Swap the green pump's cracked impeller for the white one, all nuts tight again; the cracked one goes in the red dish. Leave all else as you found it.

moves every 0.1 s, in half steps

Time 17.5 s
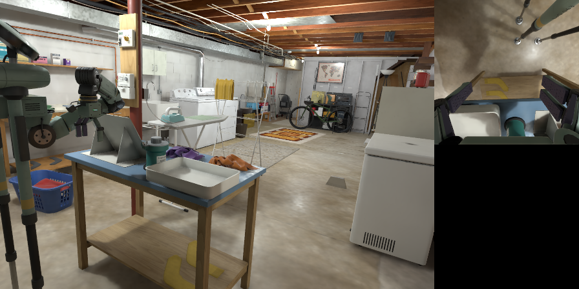C512 R376558521500600500418500558120e367526606

R500500500500500500460
R500494500500500500460
R500484500500500500460
R500472500500498500460
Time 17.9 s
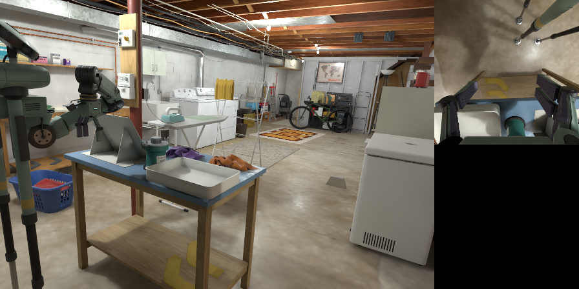C512 R376556521500600500418500558102e367526605

R500460500500498500460
R500460500500498500460
R500466500500500500460
R500480500500500500461
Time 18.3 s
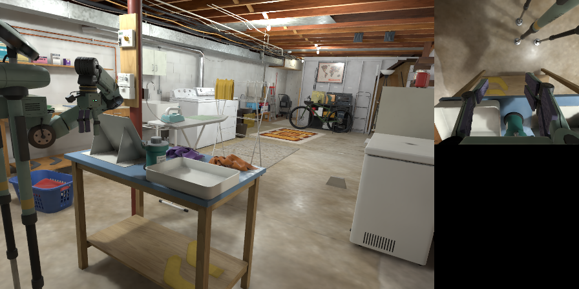C512 R376548521500600500418500557066e366522604

hold
R500500500
hold
hold
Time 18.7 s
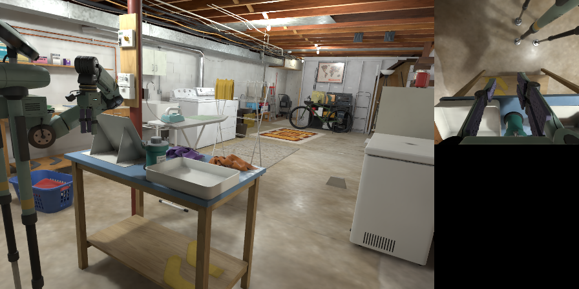C512 R376548521500600500418500557041e366522604

B501499499
B502496496
B504493492
B507489488
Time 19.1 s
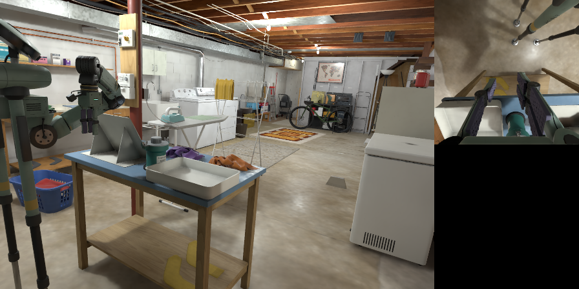C512 R378548519500600500419500558041e369522602

B509485484
B511481481
B513477477
B515474473
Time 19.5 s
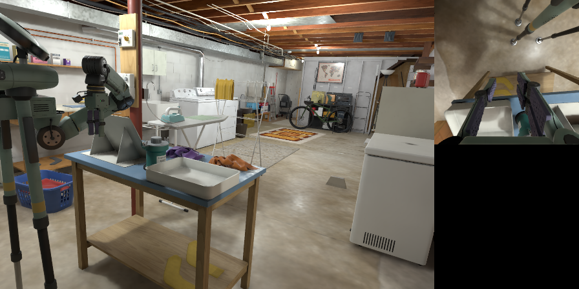C512 R388548512500600500422500563041e382522596

B517470469
B518467466
B519465464
B521462462
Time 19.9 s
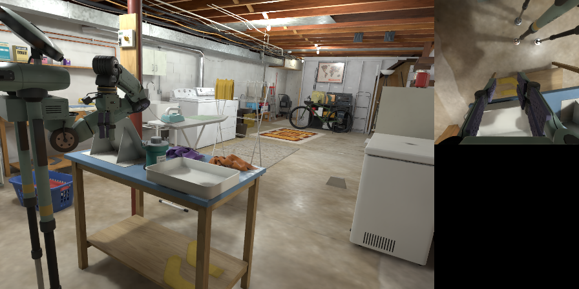C512 R404548498500600500429500570041e405522584

B523460459
B524458457
B524456455
B525454453
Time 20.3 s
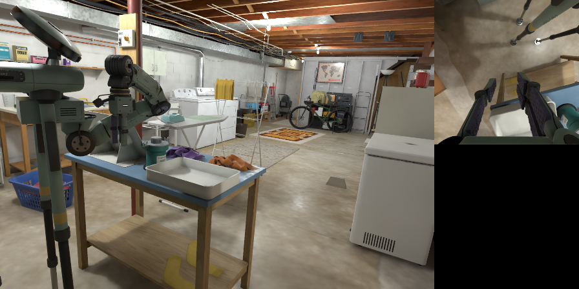C512 R422548479500600500438500579041e434522564

B526452451
B526453452
B526451450
B526451450
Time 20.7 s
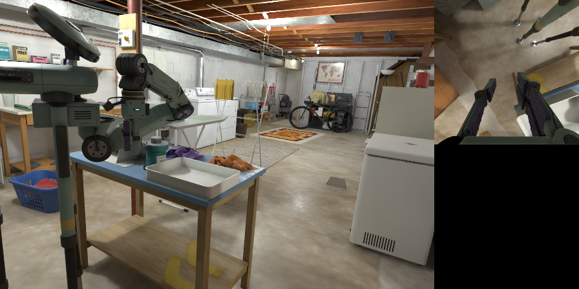C512 R438548459500600500448500586041e462522538

B526451450
B526452451
B526453452
B525455453
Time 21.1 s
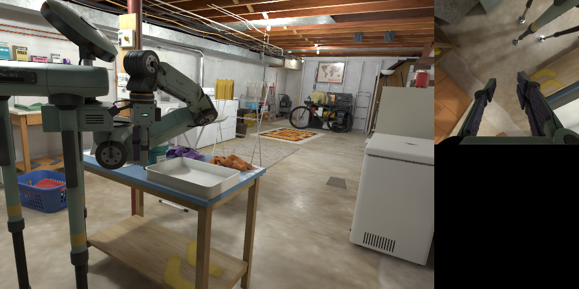C512 R453548429500600500462500593041e487522508

B524456454
B523458457
B522460459
B522461460
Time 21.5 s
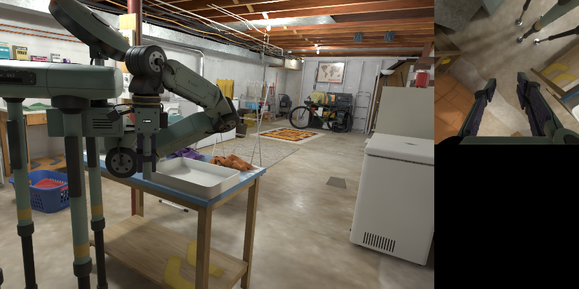C512 R461548408500600500473500596041e506522478

B520465464
B518468467
B517470469
B515473472
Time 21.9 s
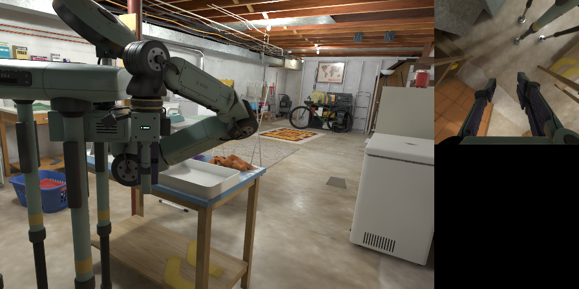C512 R467548385500600500483500599041e518522453

B513477476
B511481481
B509485484
B507489488
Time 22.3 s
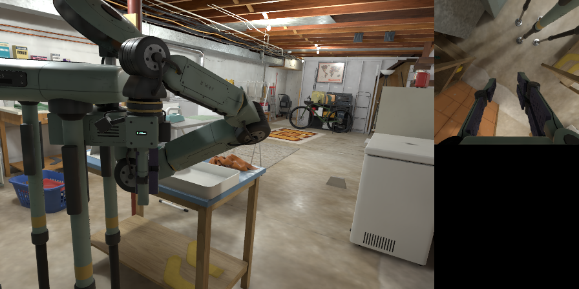C512 R469548374500600500489500599041e524522437

B505492492
hold
B503497500
B507495503
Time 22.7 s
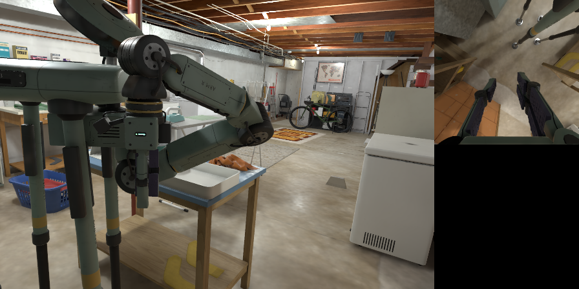C512 R469548372500600500490500599041e526522433

B515491506
B522486510
B530481514
B536477517
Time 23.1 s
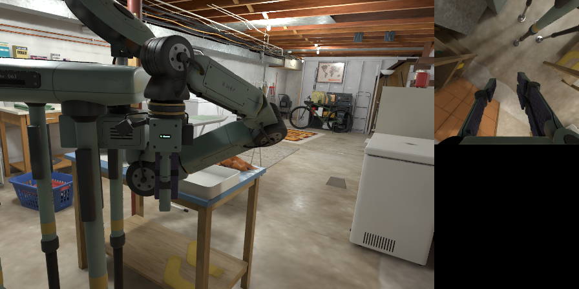C512 R482548369500600500486500599041e534522433

B542474519
B546471521
B551469523
B556465526
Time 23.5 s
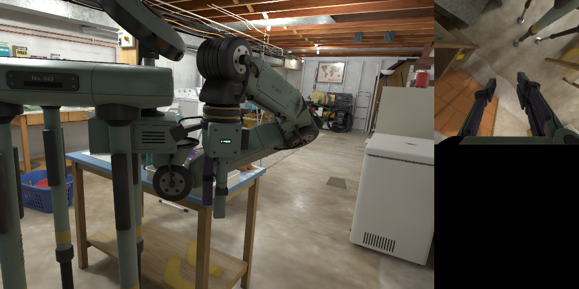C512 R507548365500600500480500598041e554522432

B560464527
B563462529
B564461529
B563461529
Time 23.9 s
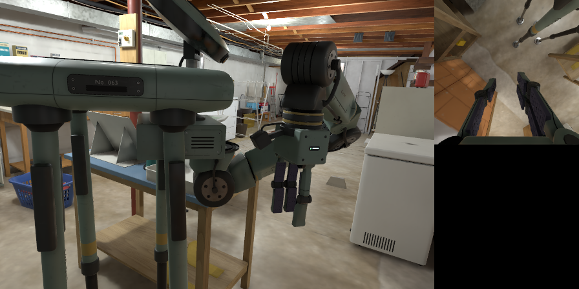C512 R540548362500600500472500596041e581522432

B564461529
B562462529
B561462528
B559464527
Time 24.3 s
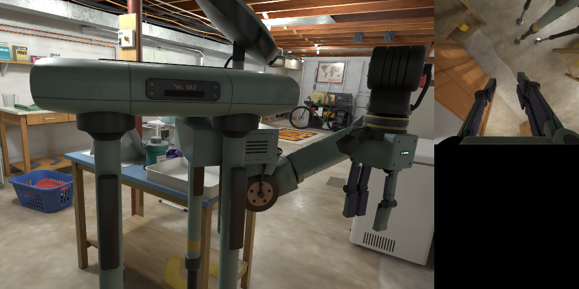C512 R574548362500600500464500593041e609522435

B554467524
B550470523
B544472521
B538476518
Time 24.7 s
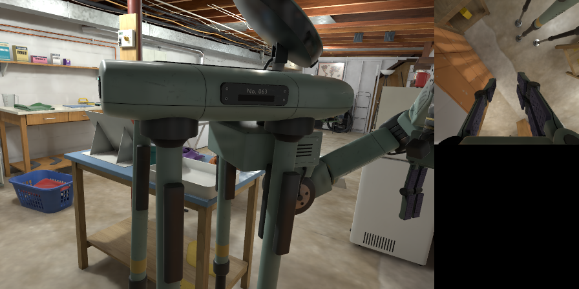C512 R599548364500600500459500591041e631522439

B533479515
B527483512
B520487509
B513492506
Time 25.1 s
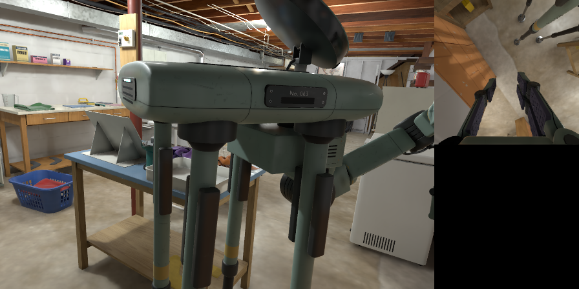C512 R613548365500600500456500590041e643522442

hold
B505499504
B510499508
B520498515
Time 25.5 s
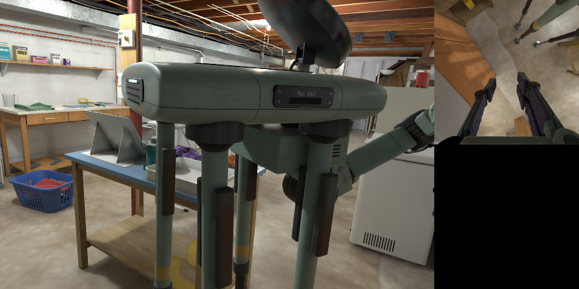C512 R616548367500600500454500589041e646522444

B529497521
B536496527
B544496533
B550496537
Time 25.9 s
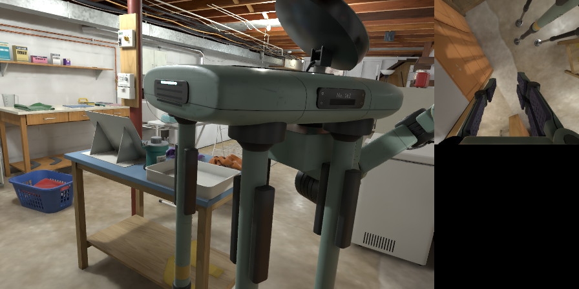C512 R633548382500600500447500585041e655522459

B556496541
B562495546
B566495549
B570495552
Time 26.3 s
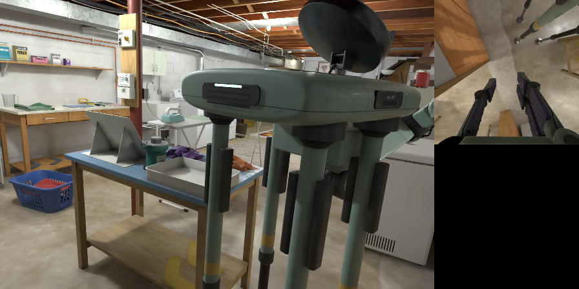C512 R655548404500600500438500578041e670522486

B572495553
B574495556
B575496556
B573496555
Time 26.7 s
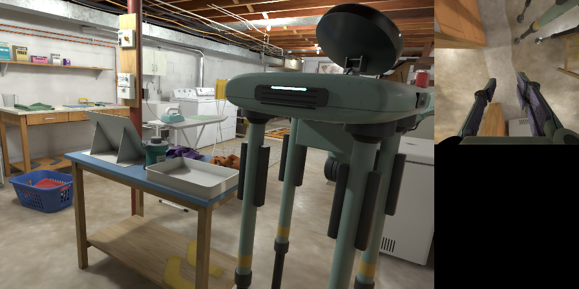C512 R681548438500600500426500567041e682522522

B573495555
B572495554
B569495551
B564496547
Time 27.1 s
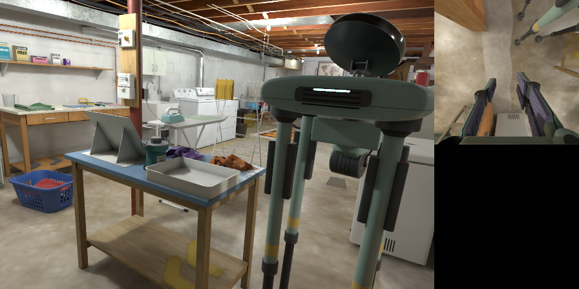C512 R701548476500600500417500555041e689522558

B558496544
B553496540
B546496535
B540496530
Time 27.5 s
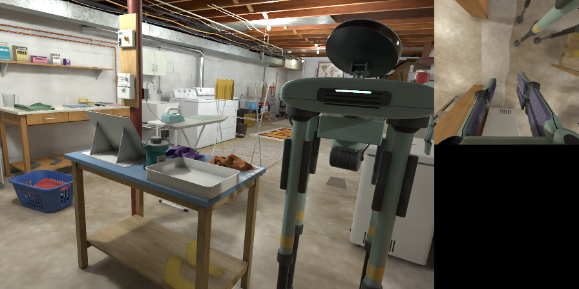C512 R712548508500600500410500544041e690522586

B532497524
B524497518
B516498512
B508499506
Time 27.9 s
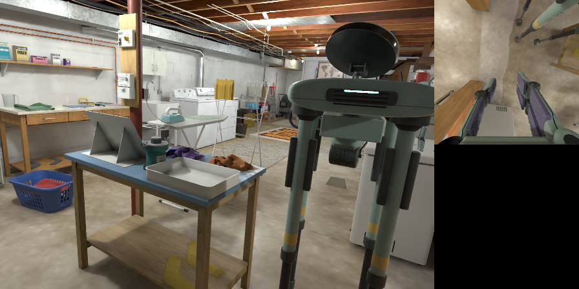C512 R716548521500600500408500540041e690522600

B505499503
B508496507
B516492513
B524488519
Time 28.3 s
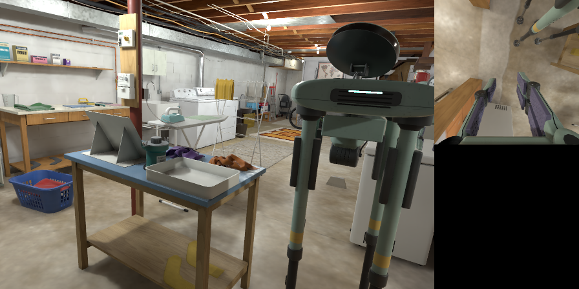C512 R718548526500600500407500537041e690522604

B531485525
B538482531
B544480536
B550478540
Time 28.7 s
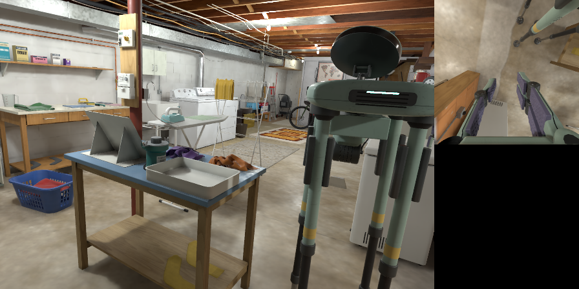C512 R727548547500600500404500529041e692522620

B555476544
B560474548
B562472550
B565471553
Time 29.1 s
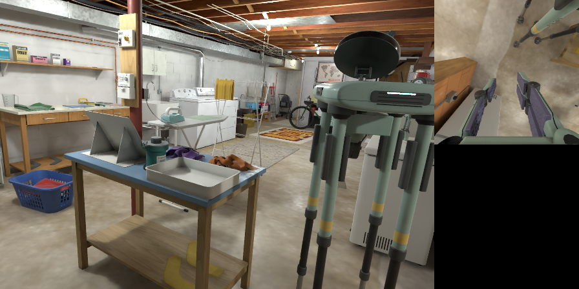C512 R736548576500600500401500517041e692522647

B568470555
B568470555
B569470555
B568471554
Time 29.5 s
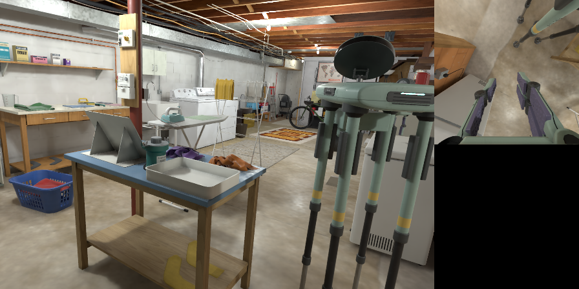C512 R743548620500600500400500499041e688522678

B567471553
B564472552
B560473549
B556475546
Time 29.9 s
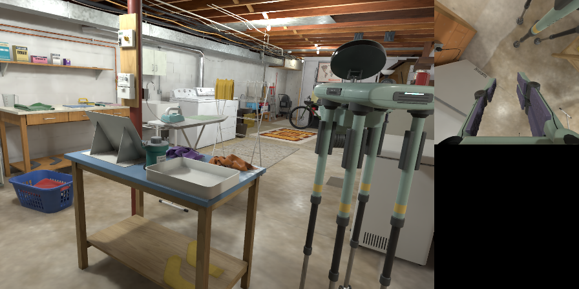C512 R743548652500600500401500486041e679522707

B552476543
B545479537
B540482532
B533485527
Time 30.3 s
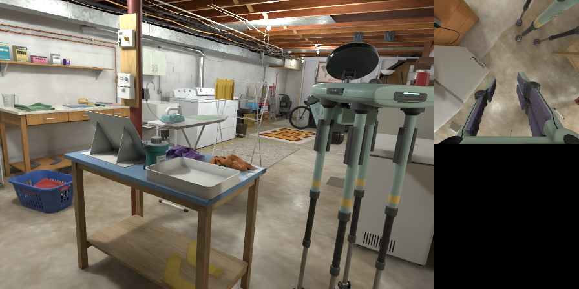C512 R739548682500600500403500475041e670522727

B526488521
B519490516
B511494509
B505497504
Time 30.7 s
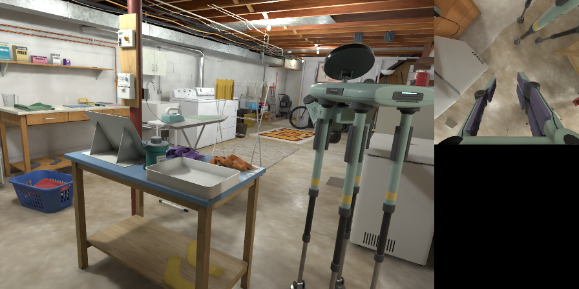C512 R737548692500600500404500471041e665522735

B505498505
B511495512
B520491520
B528487529
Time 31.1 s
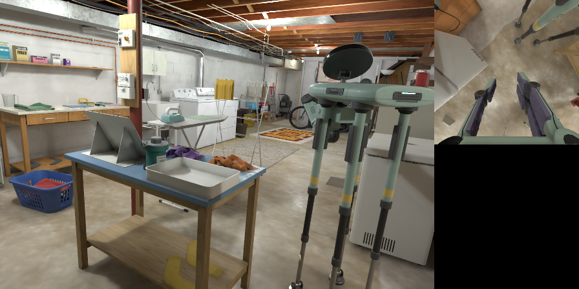C512 R734548700500600500406500467041e662522739

B535483536
B542481543
B549478549
B554477555
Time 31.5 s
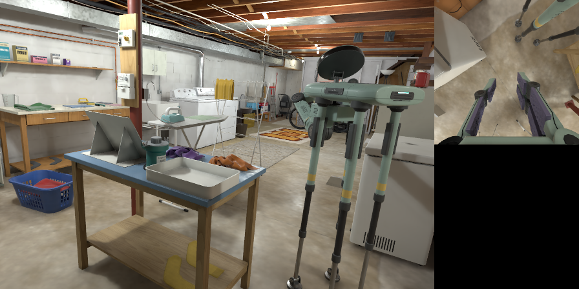C512 R723548725500600500411500455041e648522754

B558475560
B562474564
B565472567
B568471569
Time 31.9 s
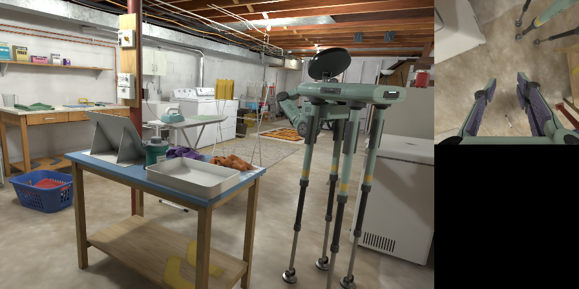C512 R702548757500600500420500440041e624522772

B569471570
B570471571
B569471570
B568471570
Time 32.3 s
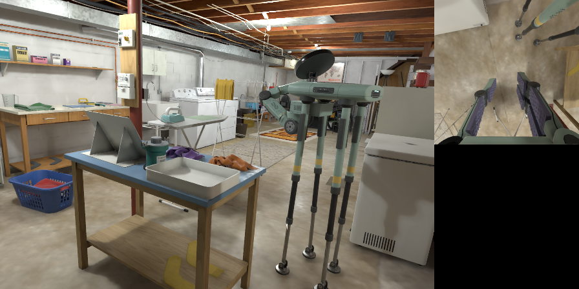C512 R672548789500600500434500425041e593522787

B565473567
B561474563
B556476557
B551478552
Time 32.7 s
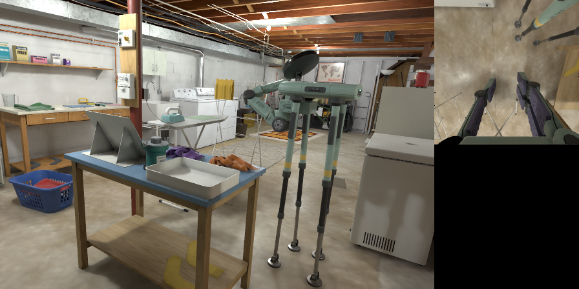C512 R642548810500600500448500414041e563522795

B546480547
B539482541
B533484535
B525488527
